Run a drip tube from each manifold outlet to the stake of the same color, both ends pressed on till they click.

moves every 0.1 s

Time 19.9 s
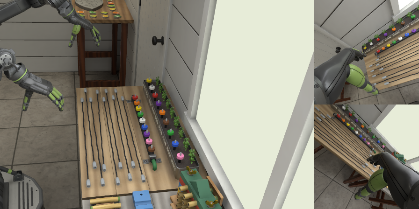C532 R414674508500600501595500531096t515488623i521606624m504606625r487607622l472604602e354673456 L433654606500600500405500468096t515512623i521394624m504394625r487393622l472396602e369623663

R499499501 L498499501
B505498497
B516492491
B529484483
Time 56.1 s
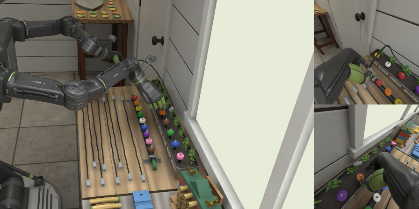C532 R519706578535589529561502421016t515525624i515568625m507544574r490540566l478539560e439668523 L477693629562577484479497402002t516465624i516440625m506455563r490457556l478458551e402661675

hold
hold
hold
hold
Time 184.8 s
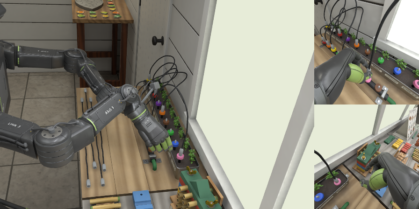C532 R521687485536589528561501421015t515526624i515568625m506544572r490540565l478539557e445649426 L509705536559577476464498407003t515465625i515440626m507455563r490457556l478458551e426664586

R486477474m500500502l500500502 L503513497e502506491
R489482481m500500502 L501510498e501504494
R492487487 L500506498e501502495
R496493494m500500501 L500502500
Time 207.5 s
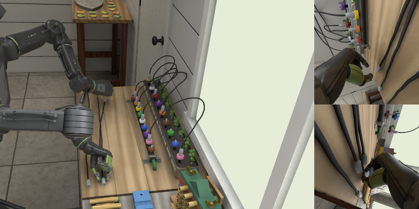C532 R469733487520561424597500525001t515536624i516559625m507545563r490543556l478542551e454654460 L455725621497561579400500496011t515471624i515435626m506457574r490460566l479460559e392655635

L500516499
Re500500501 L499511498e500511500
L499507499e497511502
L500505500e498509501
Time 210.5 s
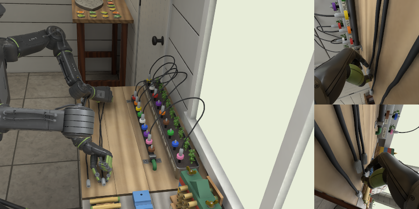C532 R469733487520562424597500525002t515535624i516559625m507545563r490543556l478542551e454653460 L455732621498561579400500497012t515472624i515434626m506457574r490460566l479460559e392661635

Rt502511497i502488496 L500498496
Rt502513496i502487495 Lt500499500i501500500
Rt503515495i503485494 Li500501500
Rt503517494i503484493
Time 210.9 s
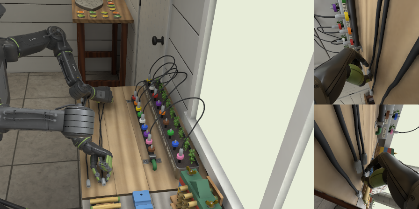C532 R469733487520562424597500525002t515535624i516559625m507545563r490543556l478542551e454653460 L455732620498562579400500497011t515471624i515434626m506457574r490460566l479460559e393661635

Rt502511496i502489496 Li500501500
Rt502513496i502487496
Rt502512496i502488496 L499499499t500496501i500506500
Rt502514495i502486495 Li500506500
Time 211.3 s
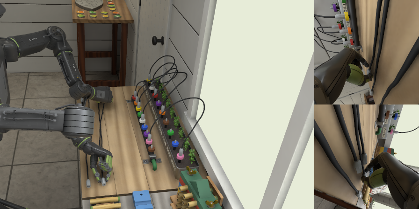C532 R469733487520561424597500525002t515535624i516559625m507545563r490543556l478542551e454653460 L455732620498561579400500497009t515470624i515436626m506457574r490460566l479460559e393661635

Rt502516495i502485494 Lt500496500i500506500
Rt503518494i503483493 Lt500494500i501507500
Rt502512496i502488496 Lt500494500i501507500
Rt502510497i501490497 Lt501496499i501506498
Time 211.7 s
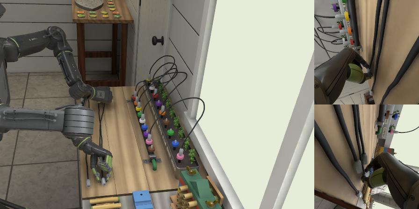C532 R469733487520562424597500525002t515535624i516559625m507545563r490543556l478542551e454653460 L455732620498561579400500497003t515467625i516441627m506457574r490460566l479460559e393661635

Rt502512496i502488496 Lt501489496i502511495m500500498r500500498l500500499
Rt502510497i502490496 Li502511495m500500497r500500497l501500497
Rt502512496i502488495 Lt501490497i501508497m500500497
Rt502514496i502486495 Lt501491497m500500497r500500497
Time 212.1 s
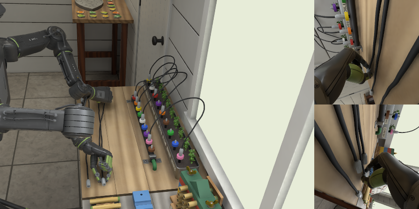C532 R469733487520561424597500525002t515535624i516559625m507545563r490543556l478542551e454653460 L455732620498561579400500497002t515466625i516442626m506457572r490460563l479460557e393661635

Rt502512496i502488496 Lm500500497r500500497l500500498
Rt502507498i501493498 Lm500500497l500500498
Lm500500497r500500497l500500498
Rt502508498i501491498 Lm500500497l500499498
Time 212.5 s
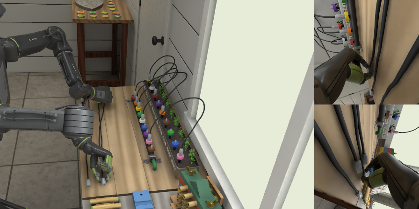C532 R469733487520562424597500525002t515535624i516559625m507545563r490543556l478542551e454653460 L455732620498561579400500497002t515466624i516442626m506456568r490460560l479460554e393661635

Rt502507498i501492498 Lm500500497r500499497l500499498
R499493500501501499500t502508497i501491497 L500492498499499499500
R499482501504502499500t502510497i502489496 L501478497496497497500m500500497l500499498
R501469505509505497500t501508498i501492497 L504465494491493492500r499499499
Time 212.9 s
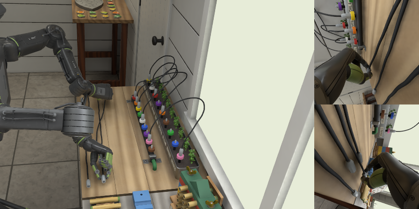C532 R469728488519564426597498523002t515535624i516559625m507545563r490543556l478542551e454652459 L456726619497565576400503494002t515466624i516442626m506456565r490459557l478459552e392660635

R504460509516509495500i501493498 L508457490485488487500
R508461512520512494500e496479483 L511458488481485483500m500499499r499499499e497487503
R511467513522512493500e495477489 L514464487480484482500
R512472514522512493500e495479491 L514469488480483483500
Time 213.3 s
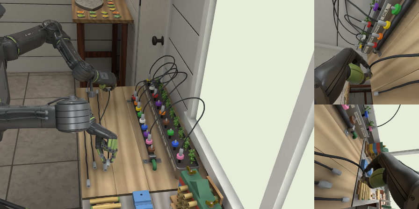C532 R473713494515582445599484503002t515535624i516559625m507545563r490543556l478542551e452642452 L461711613501584554407521468003t515466624i516442626m506455563r490458557l478458551e389655637

R512473514522513493500e496486490 L514471488480483483500
R512474514522513493500e497492489 L513471488480484482500
R511474513523512493500 L513471488480484482500
R511475513523512493500e497494490 L513471488480484482500
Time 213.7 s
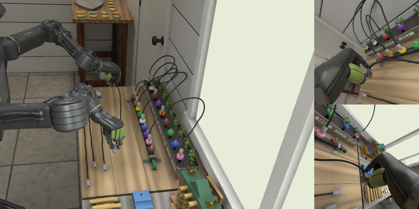C532 R478703501516595472595477478002t515535624i516559625m507545563r490543556l478542551e450638447 L467699607514596526425527439003t515466624i516442626m506455563r490458557l478458551e390654637

R512475513522513492500e496487495 L512472488480484482500
R511475513522513492500e496488496 L512472488480483482500
R510475513522512493500 L512473488480483483500
R511475513522512493500 L517476487480484482500
